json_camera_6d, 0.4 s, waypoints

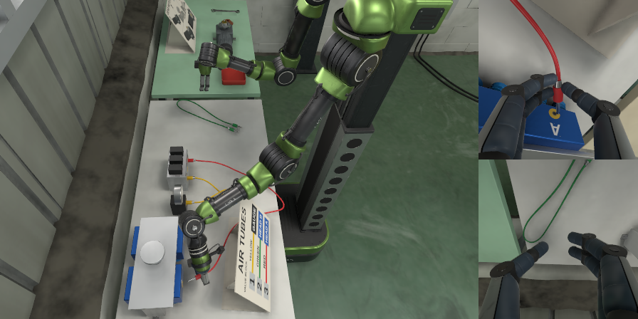R -170 -350 1490, -16 58 80, 16 81 -56, 28, tips 0 -23 146, 12 22 146, -12 22 147. L -130 400 1105, -4 68 73, 40 69 -61, 7, tips 0 13 144, 12 -10 146, -12 -12 147. Base. Camera 2057, 4 -61 -79
{"right": {"position": [-0.170, -0.350, 1.490], "rotation": [0.973, -0.037, 0.226, 0.162, 0.811, -0.562], "gripper": 0.028, "thumb": [0.000, -0.023, 0.146], "index": [0.012, 0.022, 0.146], "middle": [-0.012, 0.022, 0.147]}, "left": {"position": [-0.130, 0.400, 1.105], "rotation": [0.917, -0.264, 0.298, 0.396, 0.687, -0.610], "gripper": 0.007, "thumb": [0.000, 0.013, 0.144], "index": [0.012, -0.010, 0.146], "middle": [-0.012, -0.012, 0.147]}, "base": [0.000, 0.000, 0.000]}

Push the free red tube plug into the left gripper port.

{"right": {"position": [-0.170, -0.350, 1.489], "rotation": [0.973, -0.037, 0.226, 0.162, 0.811, -0.563], "gripper": 0.027, "thumb": [0.000, -0.023, 0.146], "index": [0.012, 0.022, 0.147], "middle": [-0.012, 0.022, 0.146]}, "left": {"position": [-0.126, 0.427, 1.097], "rotation": [0.999, 0.013, 0.046, 0.022, 0.729, -0.685], "gripper": 0.000, "thumb": [0.000, -0.010, 0.132], "index": [0.012, 0.010, 0.136], "middle": [-0.012, 0.009, 0.137]}, "base": [0.000, 0.000, 0.000]}
